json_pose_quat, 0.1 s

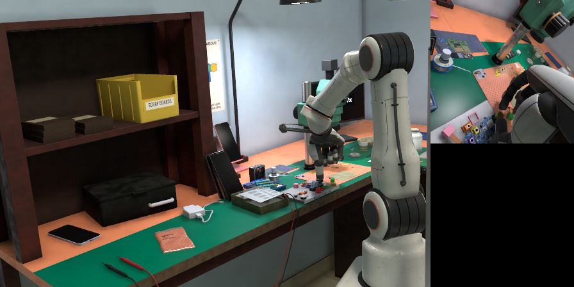R 394 -427 31, -1 -5 -100, 22 -97 5, 6, tips 22 46 156, 29 84 158, 9 63 99, -14 60 88, -31 57 79. Camera -201 1183 560, 52 -83 -22, -86 -51 -8
{"arm": {"position": [0.394, -0.427, 0.031], "rotation": [0.024, 0.993, 0.112, -0.009], "gripper": 0.006, "thumb": [0.022, 0.046, 0.156], "index": [0.029, 0.084, 0.158], "middle": [0.009, 0.063, 0.099], "ring": [-0.014, 0.060, 0.088], "little": [-0.031, 0.057, 0.079]}}

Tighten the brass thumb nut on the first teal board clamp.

{"arm": {"gripper": 0.000, "thumb": [0.010, 0.052, 0.156], "index": [0.038, 0.079, 0.158], "ring": [-0.014, 0.060, 0.087]}}
